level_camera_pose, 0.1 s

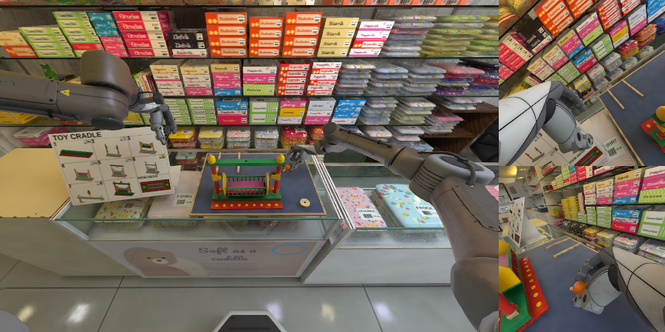R 182 540 572, -53 75 -39, -58 2 82, 23, tips 15 30 134, 26 68 135, 6 70 135, -11 45 62. L -274 305 476, 0 100 -1, 1 -1 -100, 47, tips 13 -19 134, 25 -82 136, 6 -82 135, -11 -43 71. Base. Head 0 43. Camera 1484, 0 68 73, 100 0 0
R546635393447575461442502582023t500500500i500500500m500500500r500500500 L432576369500600499501499400047t500500500i500500500m500500500r500500500 B500500500 E500500

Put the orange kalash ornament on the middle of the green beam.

R543623391450579463443503582008t500510497i500497499m500495499r500500499 Lt500501500 E501500
